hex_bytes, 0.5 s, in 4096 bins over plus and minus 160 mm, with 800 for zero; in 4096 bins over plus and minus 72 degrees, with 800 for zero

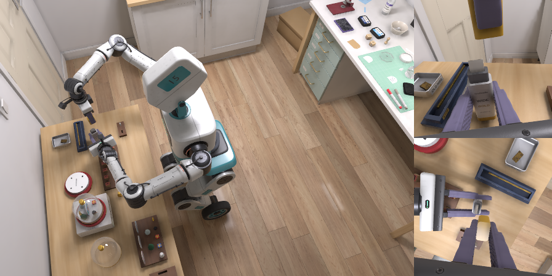R -563 1367 911, 1 100 1, -57 0 82, 21. L -583 1494 902, -53 42 74, 81 0 58, 33. Base. Camera 1537, 1 86 51, 100 -1 0

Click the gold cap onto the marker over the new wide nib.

8DB72D973800800800FFF800800800800800800D1A800800800
